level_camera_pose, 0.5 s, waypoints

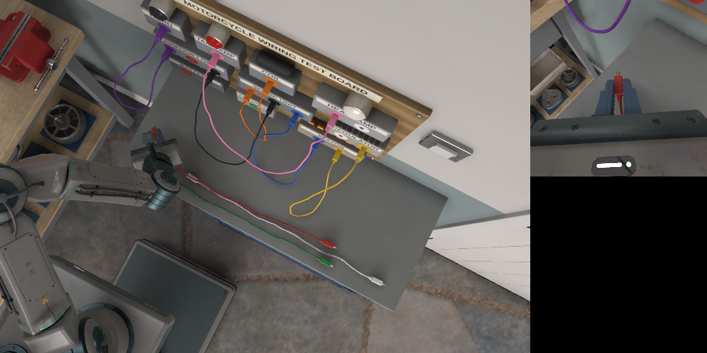R -272 1255 302, -21 67 71, 96 -1 29, 11. Base. Camera 1335, 0 99 16, 100 0 0
R432814325479567571596499529011 B500500500

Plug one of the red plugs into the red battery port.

R444813348524567571595499469000
